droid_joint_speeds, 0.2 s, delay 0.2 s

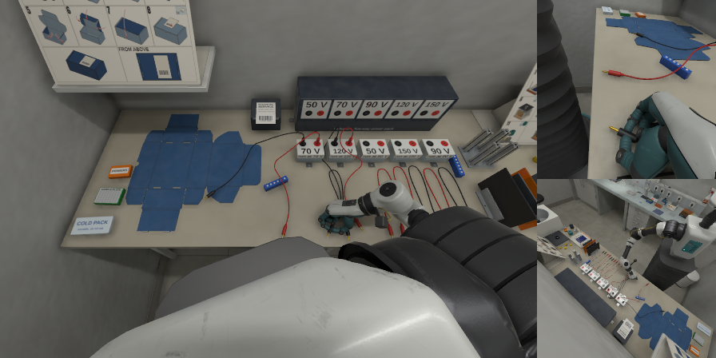R joints -32 47 85 -76 59 110, 186 -286 -3, -32 35 -88, 73 68 1, 0, tips 18 36 105, 19 56 108, 7 44 68, -9 40 61, -21 40 55. Torso joints 429. Base. Head -20 60. Camera 52 -28 714, 46 -17 -87, -34 -94 0

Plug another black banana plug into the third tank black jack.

[-0.11, 0.16, 0.09, 0.17, -0.07, 0.00, 1.00, 0.000, 0.000, 0.000, 0.000, 0.000, 0.000, 0.000, 0.000, -0.007, -0.005, 0.001, -0.005, -0.001, 0.002, -0.005, 0.000, 0.000, 0.000, 0.00, 0.00, 0.00]
